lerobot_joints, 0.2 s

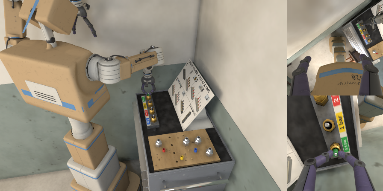R joints 81 24 -107 69 -67 0 32, 442 -257 74, 0 1 -100, -26 97 1, 10, tips 0 -12 146, 0 14 146. L joints 167 -4 -127 88 -42 78 -78, 296 60 535, 0 0 -100, 0 -100 0, 126, tips 0 75 146, 0 -74 147. Torso joints 758. Base. Camera -552 -729 941, 69 36 -63, 42 -91 -6
{"right_j1.pos": 80.7, "right_j2.pos": 23.6, "right_j3.pos": -107.2, "right_j4.pos": 68.8, "right_j5.pos": -67.2, "right_j6.pos": -0.4, "right_j7.pos": 31.6, "right_grip.pos": 8, "right_thumb_x.pos": 0.0, "right_thumb_y.pos": -12.0, "right_thumb_z.pos": 145.7, "right_index_x.pos": 0.0, "right_index_y.pos": 14.3, "right_index_z.pos": 146.2, "left_j1.pos": 166.8, "left_j2.pos": -4.4, "left_j3.pos": -126.7, "left_j4.pos": 87.6, "left_j5.pos": -42.2, "left_j6.pos": 77.9, "left_j7.pos": -78.5, "left_grip.pos": 100, "left_thumb_x.pos": 0.0, "left_thumb_y.pos": 74.6, "left_thumb_z.pos": 146.0, "left_index_x.pos": 0.0, "left_index_y.pos": -74.1, "left_index_z.pos": 146.5, "t1.pos": 758.0, "forward.pos": 0.0, "left.pos": 0.0, "turn_left.pos": 0.0}

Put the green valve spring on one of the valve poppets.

{"right_j1.pos": 80.2, "right_j2.pos": 23.3, "right_j3.pos": -107.3, "right_j4.pos": 68.3, "right_j5.pos": -66.6, "right_j6.pos": -0.6, "right_j7.pos": 31.4, "right_grip.pos": 0, "right_thumb_x.pos": 0.0, "right_thumb_y.pos": -11.5, "right_thumb_z.pos": 145.2, "right_index_x.pos": 0.0, "right_index_y.pos": 12.8, "right_index_z.pos": 145.7, "left_j1.pos": 166.8, "left_j2.pos": -4.4, "left_j3.pos": -126.6, "left_j4.pos": 87.6, "left_j5.pos": -42.2, "left_j6.pos": 77.9, "left_j7.pos": -78.5, "left_grip.pos": 100, "left_thumb_x.pos": 0.0, "left_thumb_y.pos": 74.6, "left_thumb_z.pos": 146.0, "left_index_x.pos": 0.0, "left_index_y.pos": -74.1, "left_index_z.pos": 146.5, "t1.pos": 758.0, "forward.pos": 0.0, "left.pos": 0.0, "turn_left.pos": 0.0}
